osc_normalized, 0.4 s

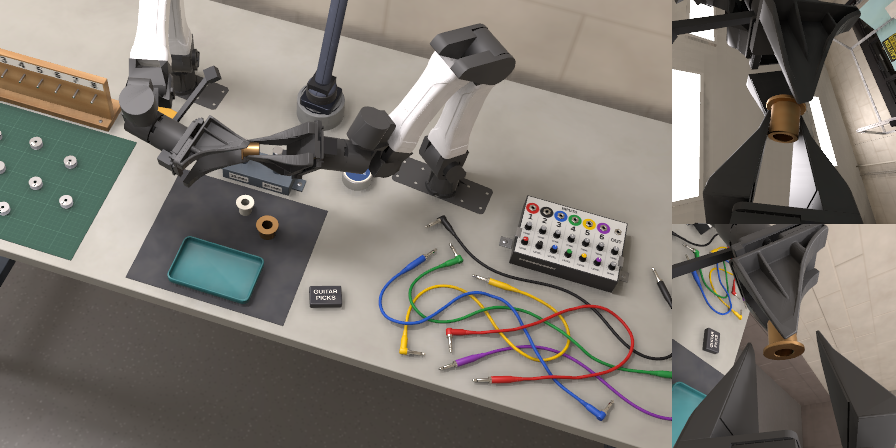R 342 0 263, 7 99 -12, 26 10 96, 58. L 337 16 264, 56 -72 41, 82 39 -42, 24. Camera 1238 493 1562, -53 -18 -83, -41 91 6

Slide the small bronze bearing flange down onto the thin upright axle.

[0.166, -0.214, 0.001, -0.066, -0.142, -0.253, -0.54, -0.071, 0.045, 0.063, 0.116, -0.025, -0.026, 0.62]
